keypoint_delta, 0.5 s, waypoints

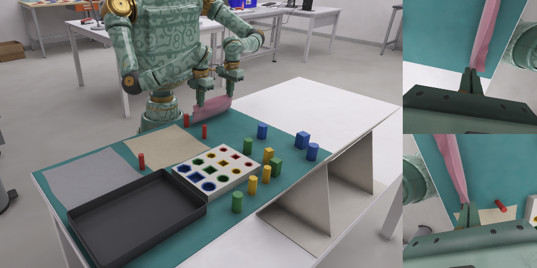R 1 509 1160, 0 100 -1, 67 -1 -75, 2. L 133 510 1277, 0 100 0, -67 0 75, 2. Base. Camera 1367, 1 49 87, 100 -1 0

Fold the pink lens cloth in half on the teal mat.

R492470508501501499495501506 L493470509496500505502501498 B500500500
